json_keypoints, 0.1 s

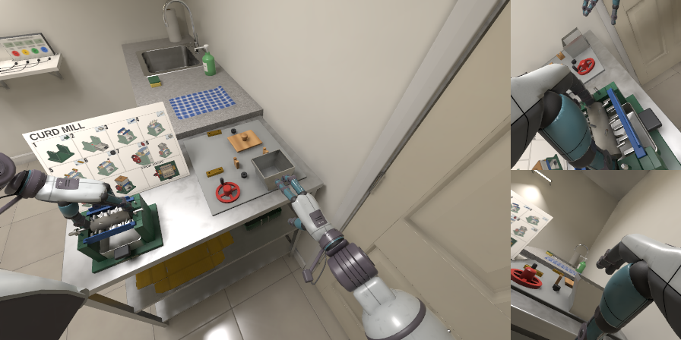R 480 -28 981, 63 44 -64, 53 36 77, 119, tips 21 -13 152, 30 129 154, 6 129 155. L 329 476 1018, 1 -1 -100, -57 82 -1, 64, tips 22 -1 153, 22 -114 155, 9 -55 78. Base. Camera 105 13 1546, 66 11 -75, 16 -99 0
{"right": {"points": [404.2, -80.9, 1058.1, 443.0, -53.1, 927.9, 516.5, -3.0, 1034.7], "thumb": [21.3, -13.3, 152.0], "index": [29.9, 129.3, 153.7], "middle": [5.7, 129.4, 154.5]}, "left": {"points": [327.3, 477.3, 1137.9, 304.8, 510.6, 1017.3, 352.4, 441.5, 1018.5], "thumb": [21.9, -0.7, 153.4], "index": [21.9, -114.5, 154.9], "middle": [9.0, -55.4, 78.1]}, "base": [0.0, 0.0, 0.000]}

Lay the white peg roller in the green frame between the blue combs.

{"right": {"points": [404.2, -81.0, 1058.1, 443.0, -53.2, 927.9, 516.5, -3.1, 1034.7], "thumb": [21.3, -12.5, 151.9], "index": [30.0, 128.6, 153.6], "middle": [5.7, 129.3, 154.5]}, "left": {"points": [327.2, 477.3, 1137.0, 311.9, 500.2, 1016.6, 345.1, 452.0, 1017.4], "thumb": [22.3, -13.2, 154.4], "index": [22.4, -102.0, 155.9], "middle": [9.0, -55.4, 78.0]}, "base": [0.1, 0.0, 0.000]}
